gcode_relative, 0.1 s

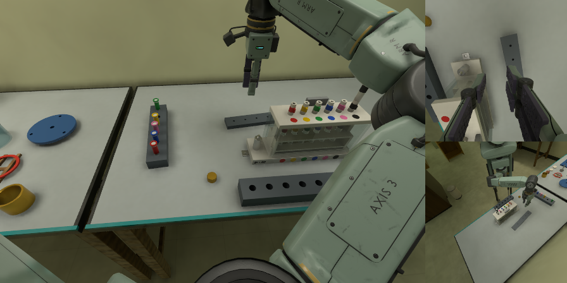R 735 158 189, 1 -1 -100, 92 39 0, 32. Base. Head 26 46. Camera 228 35 481, 62 30 -72, 44 -90 0

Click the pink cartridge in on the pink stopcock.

G91 G1 X-16.0 Y25.3 Z-7.3 A0.1 B0.0 C-5.5 S32.3
